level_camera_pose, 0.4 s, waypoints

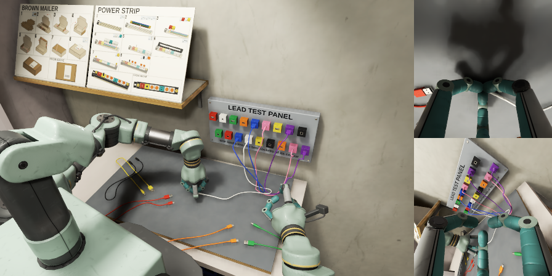R 187 614 594, 5 12 99, -1 99 -12, 19, tips 0 -18 133, 15 9 132, -15 9 132. L -86 785 781, 0 100 -1, 82 0 58, 0, tips 0 8 132, 7 -4 132, -7 -4 132. Base. Camera 799, -3 56 83, 100 6 0
R547654399505512599499599488019t500500500i500500500m500500500 L478696445500600499582500558000t500500500i500500500m500500500 B500500500

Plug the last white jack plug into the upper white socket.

R538655401500512599500599488020t500500499 L484681439502600498594499533000t500497498i496502498m504502497
